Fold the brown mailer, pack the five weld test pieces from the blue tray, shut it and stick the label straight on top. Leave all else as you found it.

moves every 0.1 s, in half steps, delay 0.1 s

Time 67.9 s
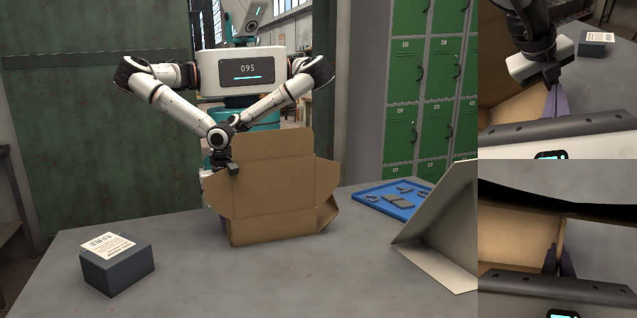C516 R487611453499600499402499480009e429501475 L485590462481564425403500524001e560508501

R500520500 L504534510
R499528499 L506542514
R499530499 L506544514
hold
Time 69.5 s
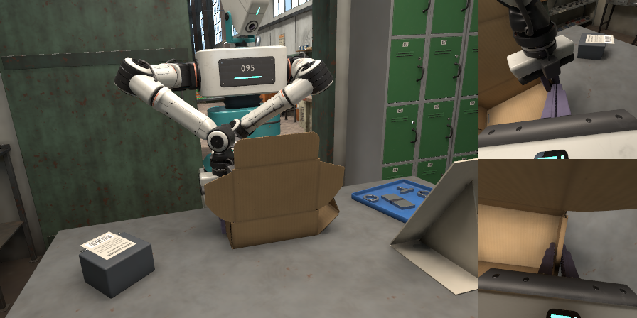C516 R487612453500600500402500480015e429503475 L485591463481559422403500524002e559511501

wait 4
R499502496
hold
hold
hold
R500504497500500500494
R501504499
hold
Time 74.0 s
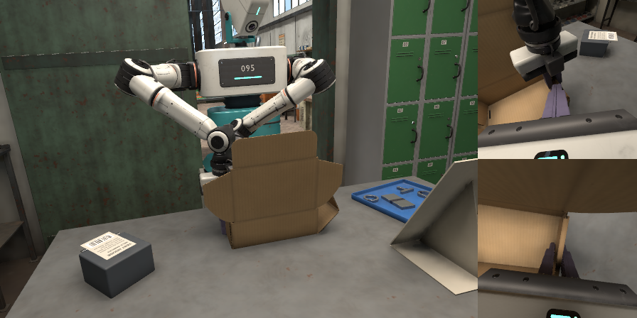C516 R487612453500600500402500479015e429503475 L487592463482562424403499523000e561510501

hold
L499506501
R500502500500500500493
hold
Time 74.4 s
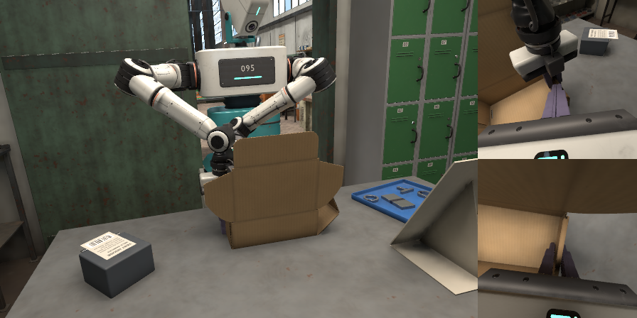C516 R487612453499600500402499479015e429503475 L487592463482564425403500523000e561510501

hold
hold
hold
hold
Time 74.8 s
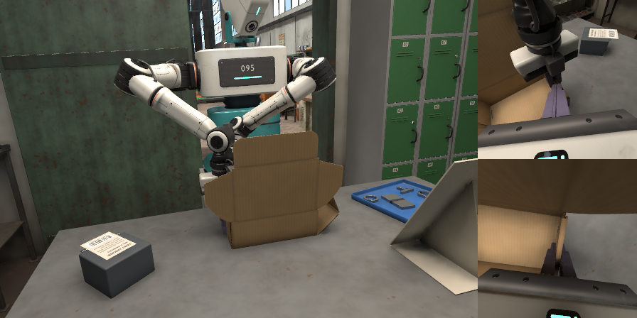C516 R487612453500600500402500479009e429503475 L487592463482564425403500523000e561509501

R500502500500500500497
hold
L499504501
L499488499
L504472499
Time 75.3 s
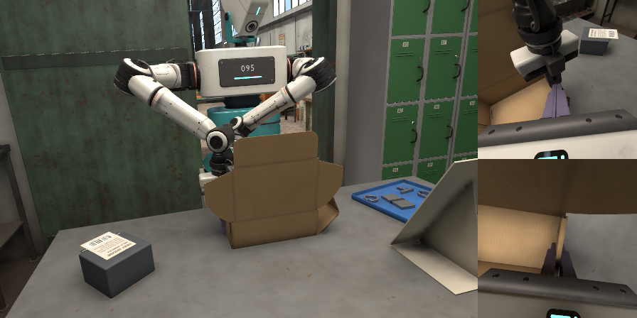C516 R487612453500600500402500479009e428503475 L487592463482564425403500523000e561509501

L532464510
L566470524503498500500
L585480520511492500500
L590490509523484500500
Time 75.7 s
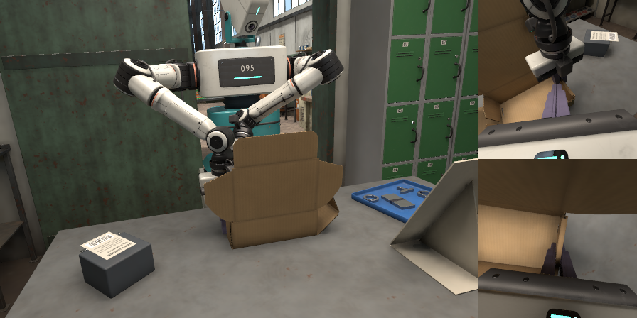C516 R487612453500600500402500479009e428503475 L494586466482565426403499523000e569503501

L592496502531480500500
L593500500533478499500
R500502500 L593502497533478499500
L592502496533480499500
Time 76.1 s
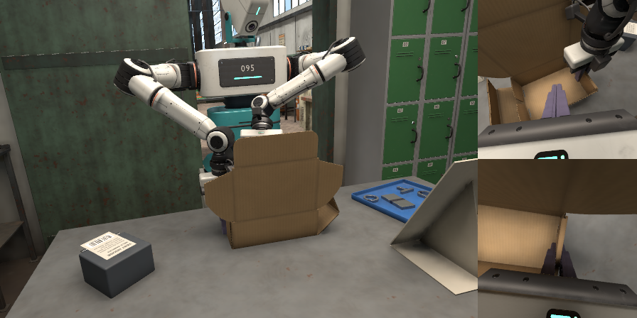C516 R487612453500600500402500479009e428503475 L514584467492579439400496509000e586495505

L592504490533480499500
L591508483533478499500
L584512471531478500500
L575516456531480500500
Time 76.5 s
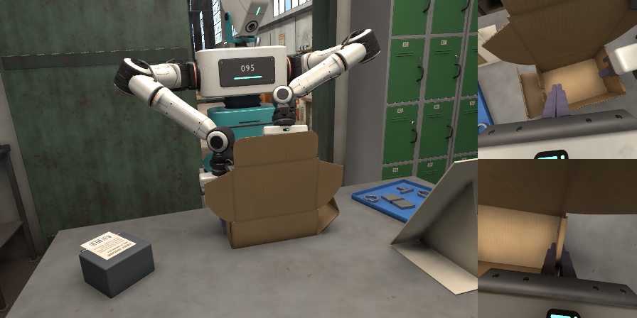C516 R487612453500600500402500479009e429503475 L535585465500591460400497492000e599490512

L557520438524486499500
L537520429513492499500
L517514455504496499500
L506504486
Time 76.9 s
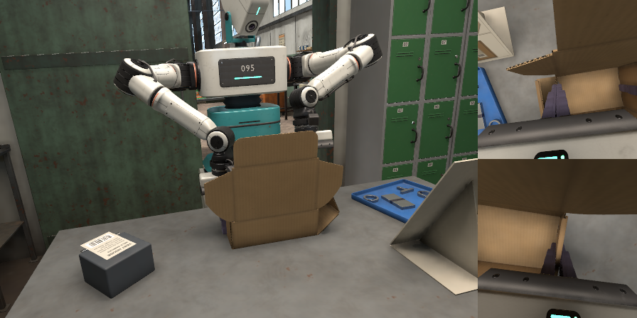C516 R487612453500600500402500479009e429503475 L547589452504597477402499481000e599495511

hold
hold
L499516507
L499530513500498500500
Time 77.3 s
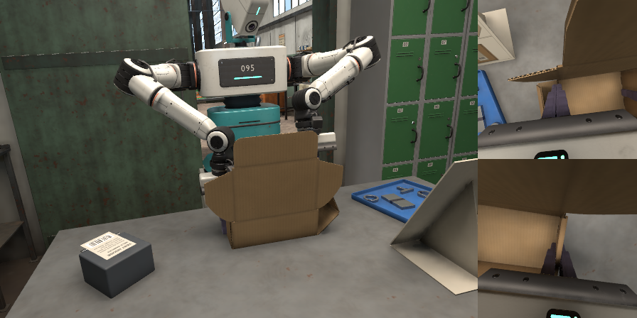C516 R487612453500600500402500479009e429503475 L548590450504597477402500480000e598495510

L499530513
L499522507
L497522506
L497528506
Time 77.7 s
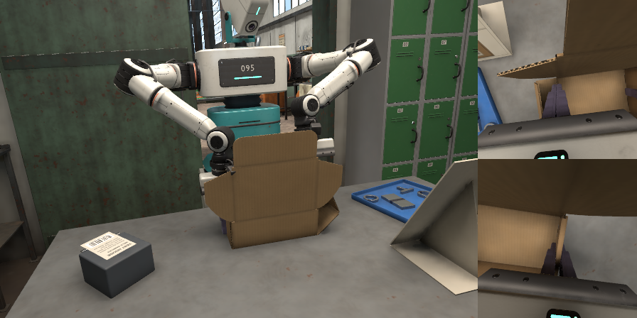C516 R487612453500600500402500479009e429503475 L548594453505597477402500479000e598498510

L499532504
L500532500
L501534501
L503530503
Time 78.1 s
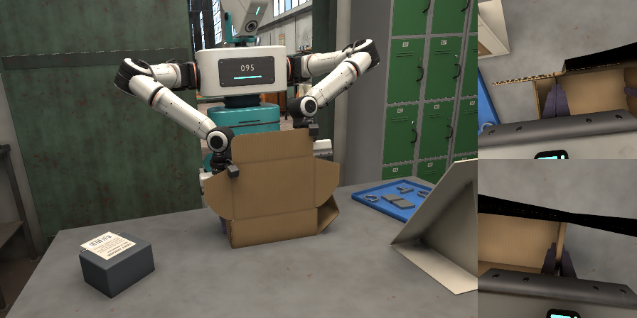C516 R487612453500600500402500480009e429503475 L546595454504597476402499479000e598498510

L504512504506502500500e494496497
L503490511510500501500e503488503
L494478542510500501500e511482509
L487472572507500501500e521474516
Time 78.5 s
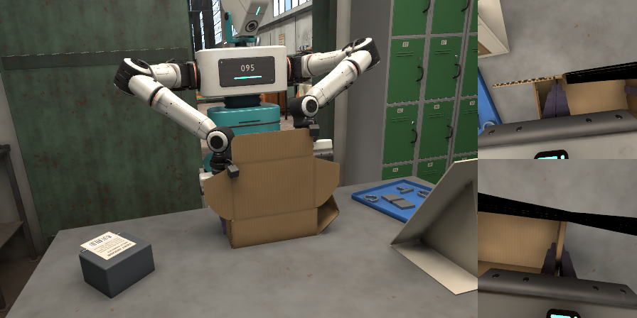C516 R487612453500600500402500479009e428502475 L547595455504598480402500479000e598497510

L487486583510500501500e520482514
L488504574510500501500e517490511
L494516545
L497520514
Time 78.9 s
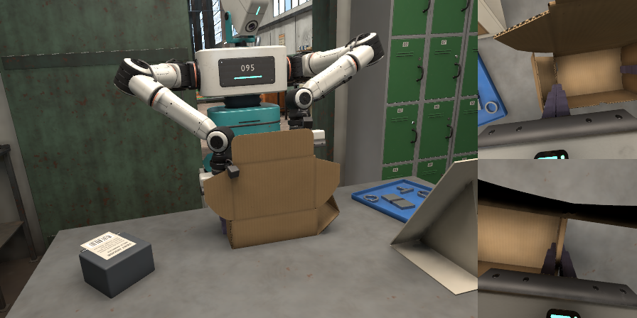C516 R487612453500600500402500479009e429503475 L544592471503599486402500479000e602493513

L500520500
L500518497
L500520497
L497526497
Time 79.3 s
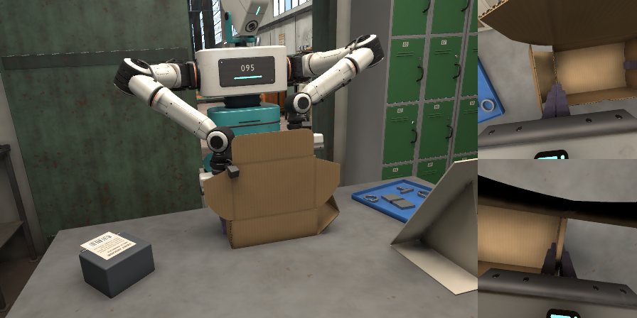C516 R487612453500600500402500479009e429503475 L544595472503599486402500479000e602495512

L497528500
L499530501
hold
hold
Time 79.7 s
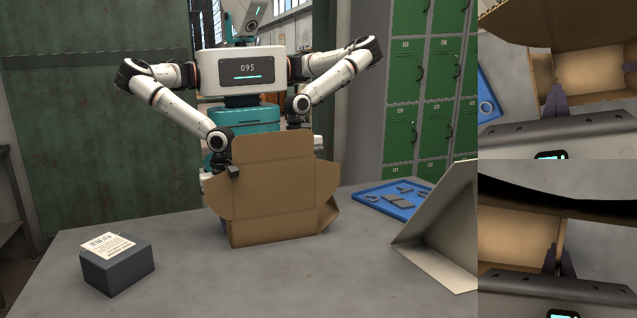C516 R487612453500600500402500479009e429503475 L543595471502599486402500479000e601496512

hold
L503496503
L496468501500500500500
L466456497486508500500
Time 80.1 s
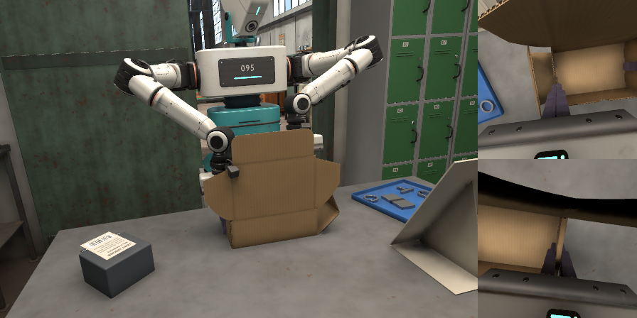C516 R487612453500600500402500479009e429503475 L543594471503599487402500479000e601495512

L441464497472516500500
L428476496469518500500
L426482494467518501500
L425488496467518501500
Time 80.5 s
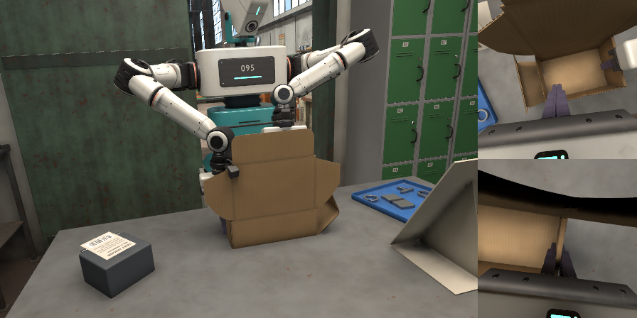C516 R487612453500600500402500479009e429503475 L530587470500595468400497491000e596490510

L424494494467518501500
L424496491467518501500
L424498491466518500500
L425498490466518500500e434518479
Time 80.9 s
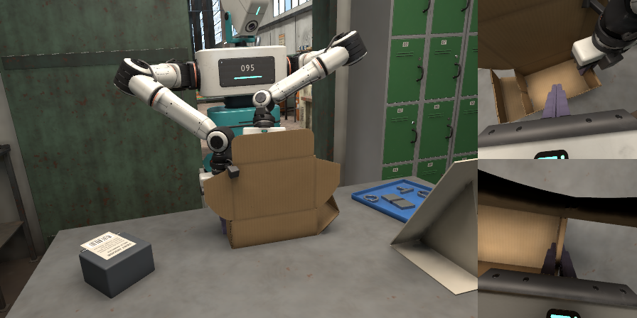C516 R487612453500600500402500479009e429503475 L513585469493584446400496506000e585492505

L425498490467518501500
L425502487469518500500
L427508483472516500500
L429514477482510501500
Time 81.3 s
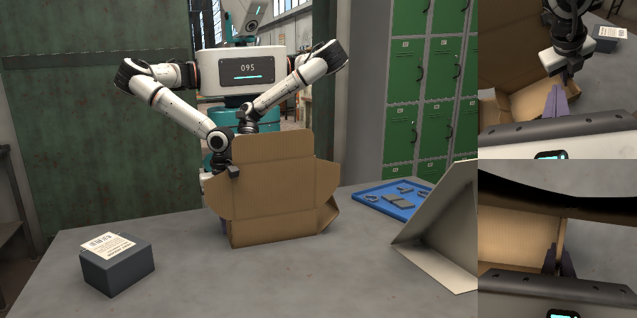C516 R487612453500600500402500479009e429502475 L497585467485569429402499520000e570497501

L435518474
L460524483
L487528496500502500500
L501528504
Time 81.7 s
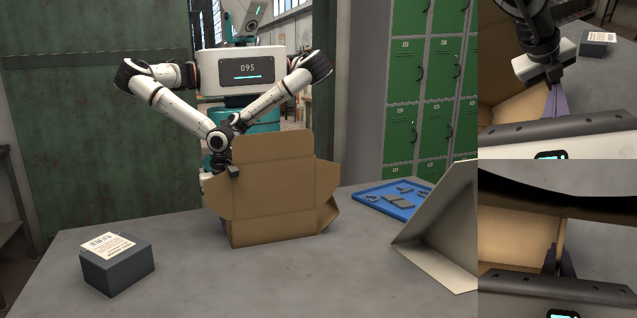C516 R487612453500600500402500479009e429502475 L486590463483565426403500522000e559504501

R500506500 L503526508
R499514499 L504532513
R499522499 L506542514
R499524499 L507546513
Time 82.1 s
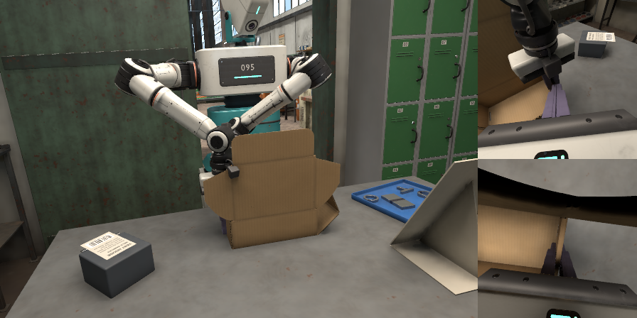C516 R487612453500600500402500479009e429503475 L485591464481561423403499523000e558507501

R499522499
R499520499500500500504
hold
hold
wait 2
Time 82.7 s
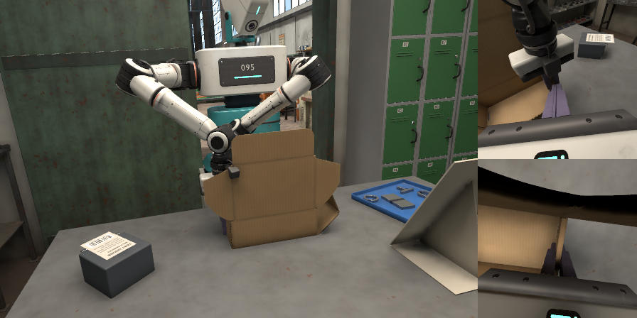C516 R487612453499600500402499479009e429503475 L485592464481560422403499523000e557508501

hold
R499512499501500499510 L508546509
R500504497501498499504 L508550509
R501492496
hold
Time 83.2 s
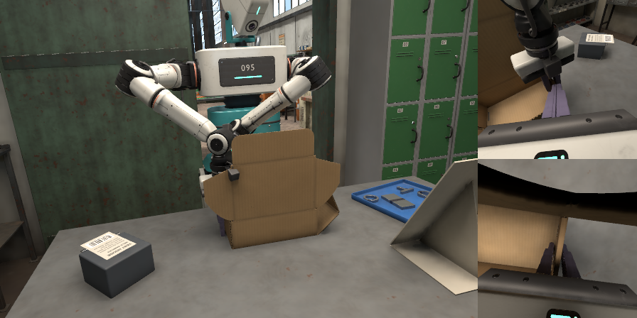C516 R487613453500600500402500479019e429504475 L485592464480559422403499523000e558508501

hold
hold
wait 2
L508534503
L507522499
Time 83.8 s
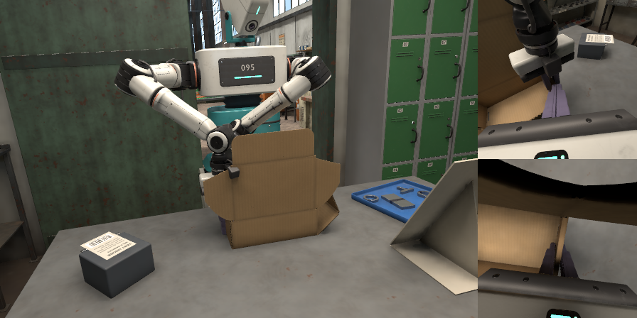C516 R487612453500600500402500479013e429503475 L485592464480559422403498523000e558509501

R501502496 L504514496
L506508494
L504502493506498497500
L506494494
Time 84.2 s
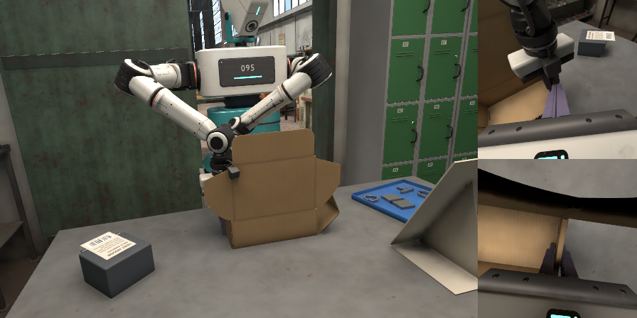C516 R487612453500600500402500479013e429503475 L485592464481563425403499523000e558506501

L514468503
L524448513
L518462510
hold
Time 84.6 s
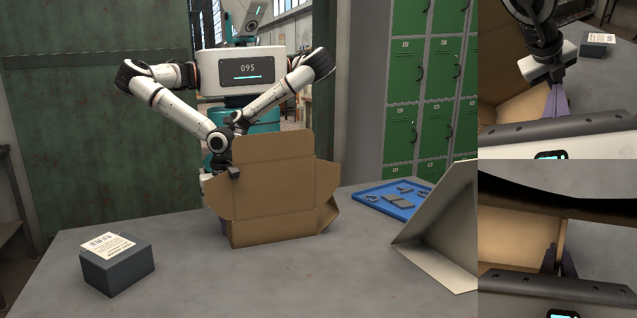C516 R487612453500600500402500479013e429503475 L488585464482564426403499523000e562501501

hold
L500502500
hold
hold
R500502503
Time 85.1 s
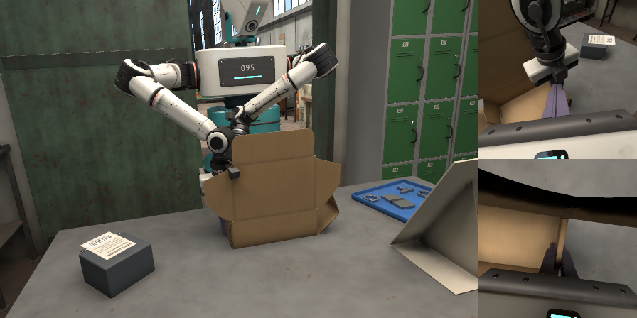C516 R487612453500600500402500479013e429503475 L489584465482565426403500523000e563499501

R501500504 L500502500
R500500503
hold
hold
L540496506511498509540
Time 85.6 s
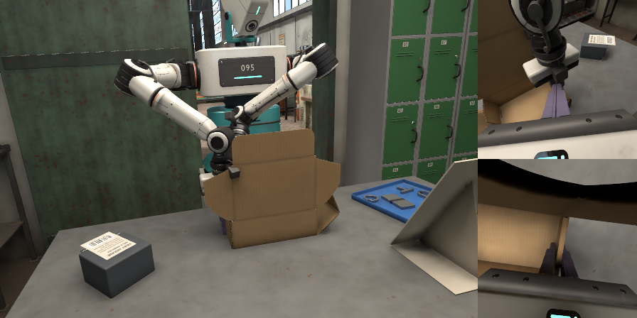C516 R487612453500600500402500479013e429503475 L489584465482565426403500523000e563499501

L578492513524498518540
L593488514528498523540
L592490516527498521533
L590488512528496520500
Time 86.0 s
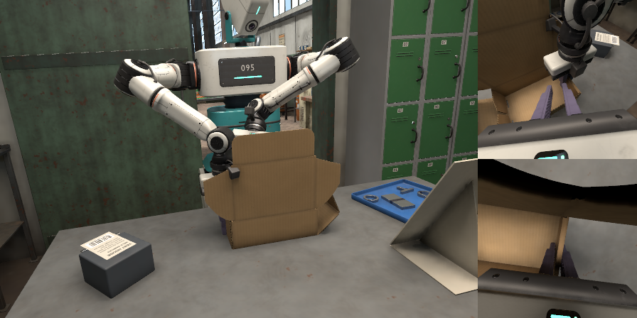C516 R487612453500600500402500479013e429503475 L503582467476572435403486520036e583495504

L590486506528496520500
L591484500528498520500
L589484496528498520500e582464577
L581482493525496520500e568480571
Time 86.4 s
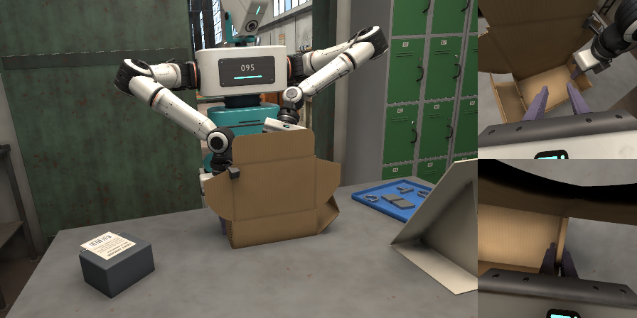C516 R487612453500600500402500479013e429503475 L523579468465580451406468513048e608487519

L574484492524496518500e559502562
L575486493523498517500e562534562
L582490497525498520500e559558562
L589496505528498520500
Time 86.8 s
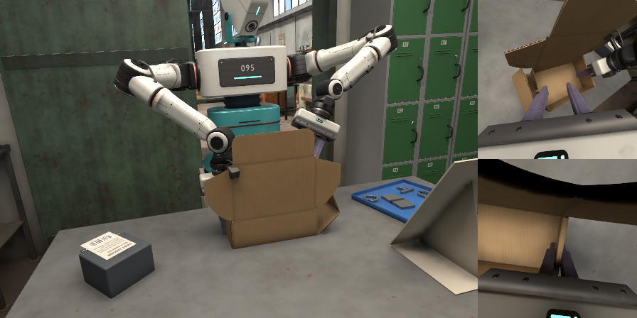C516 R487612453500600500402500479013e429503475 L540575466455582464412453503048e623488534

L588504512527498521500
L585514517527498521500
L582524520527498521500
L562542514523500517500
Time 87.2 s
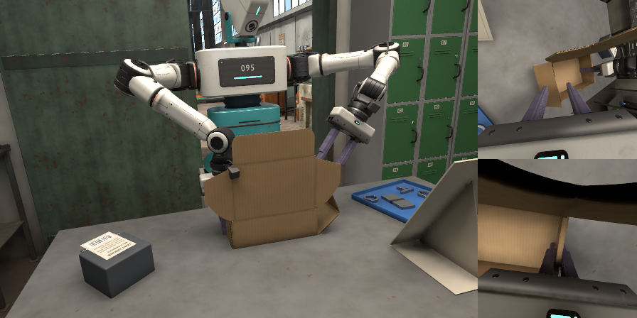C516 R487612453500600500402500479013e429503475 L560576468443579480421440490048e632500545

L533568507
L507586501501500501500e492532483
L494592500e489544483
L483570497e489544486
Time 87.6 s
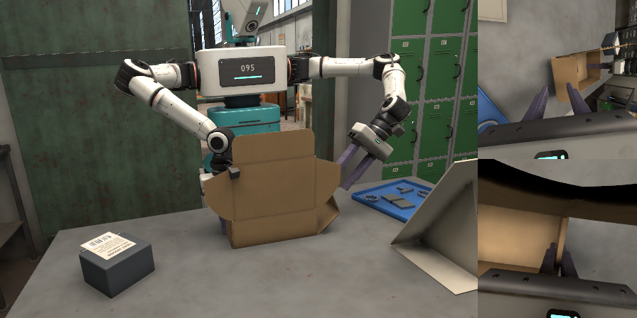C516 R487612453500600500402500479013e429503475 L569590470436576488426435484048e632509545

L469534494
L459506490
L453500490
L453502490
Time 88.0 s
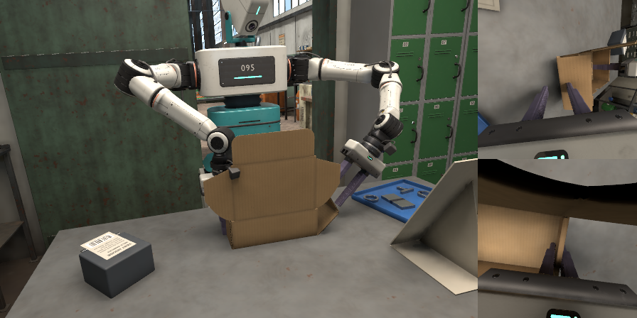C516 R487612453500600500402500479013e429503475 L562599469436576487426435484048e629515541

L455500491
L459496493501500499500
L466490494
L469486494503500492500
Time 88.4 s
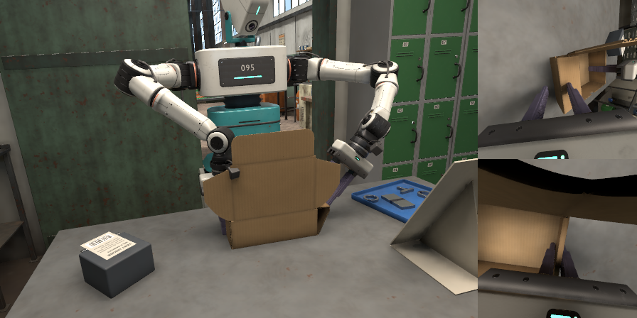C516 R487612453500600500402500479013e429503475 L553598467437576487426435484048e627514536

L467486493503500483500e477460463
Re503500500 L465490493504500479500e468450453
L467494493506500477500
L472498494506502475500
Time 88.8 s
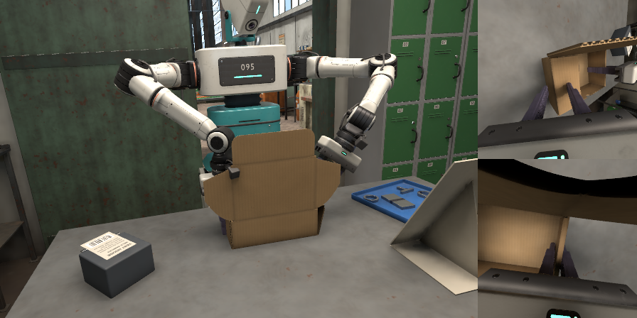C516 R487612453500600500402500479013e429503475 L546595466445583489419444482048e622507529

L475500494506502475500
L482512496506500472500
L493530499507500470500
L500542500507500467500
